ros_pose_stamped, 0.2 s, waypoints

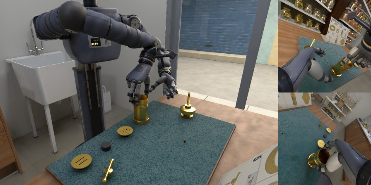R 490 -16 916, 1 -2 -100, 33 -94 2, 61, tips 16 9 124, 24 84 126, 6 84 125, -11 42 56, -22 42 51. L 466 109 901, 19 -89 -41, -98 -20 0, 82, tips 15 2 124, 24 -95 125, 6 -95 125, -10 -41 66, -21 -39 59. Camera 1012 -408 1214, -74 55 -39, 60 80 -1
right_pose: {position: {x: 0.4905, y: -0.0158, z: 0.9160}, orientation: {x: 0.986, y: 0.168, z: 0.001, w: 0.009}}
right_gripper: {position: 0.0608}
right_thumb: {thumb_x: 0.0158, thumb_y: 0.0085, thumb_z: 0.1244}
right_index: {index_x: 0.0242, index_y: 0.0844, index_z: 0.1256}
right_middle: {middle_x: 0.0058, middle_y: 0.0841, middle_z: 0.1254}
right_ring: {ring_x: -0.0105, ring_y: 0.0422, ring_z: 0.0560}
right_little: {little_x: -0.0222, little_y: 0.0415, little_z: 0.0509}
left_pose: {position: {x: 0.4663, y: 0.1089, z: 0.9010}, orientation: {x: 0.650, y: -0.530, z: 0.423, w: 0.343}}
left_gripper: {position: 0.0822}
left_thumb: {thumb_x: 0.0151, thumb_y: 0.0019, thumb_z: 0.1243}
left_index: {index_x: 0.0240, index_y: -0.0955, index_z: 0.1253}
left_middle: {middle_x: 0.0061, middle_y: -0.0951, middle_z: 0.1253}
left_ring: {ring_x: -0.0101, ring_y: -0.0405, ring_z: 0.0660}
left_little: {little_x: -0.0212, little_y: -0.0386, little_z: 0.0590}

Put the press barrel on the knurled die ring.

right_pose: {position: {x: 0.4906, y: -0.0166, z: 0.9158}, orientation: {x: 0.926, y: 0.377, z: 0.003, w: 0.008}}
right_gripper: {position: 0.0638}
right_thumb: {thumb_x: 0.0147, thumb_y: 0.0077, thumb_z: 0.1244}
right_index: {index_x: 0.0232, index_y: 0.0864, index_z: 0.1256}
right_middle: {middle_x: 0.0058, middle_y: 0.0860, middle_z: 0.1254}
right_ring: {ring_x: -0.0105, ring_y: 0.0412, ring_z: 0.0600}
right_little: {little_x: -0.0211, little_y: 0.0398, little_z: 0.0557}
left_pose: {position: {x: 0.4665, y: 0.1082, z: 0.9007}, orientation: {x: 0.650, y: -0.531, z: 0.423, w: 0.343}}
left_gripper: {position: 0.0823}
left_thumb: {thumb_x: 0.0151, thumb_y: 0.0026, thumb_z: 0.1243}
left_index: {index_x: 0.0240, index_y: -0.0956, index_z: 0.1253}
left_middle: {middle_x: 0.0061, middle_y: -0.0953, middle_z: 0.1253}
left_ring: {ring_x: -0.0102, ring_y: -0.0406, ring_z: 0.0651}
left_little: {little_x: -0.0208, little_y: -0.0386, little_z: 0.0591}
